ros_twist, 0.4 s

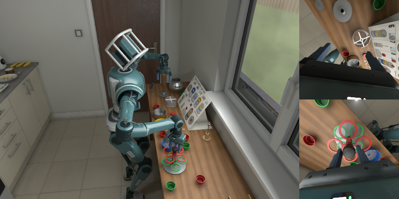R 298 -442 141, 0 0 -100, -80 60 0, 44. L 349 303 233, 0 1 -100, 77 -64 -1, 110. Base. Camera 80 -1322 1057, 7 85 -53, 99 -10 -3

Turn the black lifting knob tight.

right_twist: {linear: {x: -0.001, y: 0.000, z: 0.001}, angular: {x: -0.01, y: 0.00, z: 2.03}}
right_gripper: {position: 0.029}
left_twist: {linear: {x: 0.000, y: 0.000, z: 0.000}, angular: {x: 0.00, y: 0.00, z: 0.00}}
left_gripper: {position: 0.110}
cmd_vel: {linear: {x: 0.000, y: 0.000}, angular: {z: 0.000}}
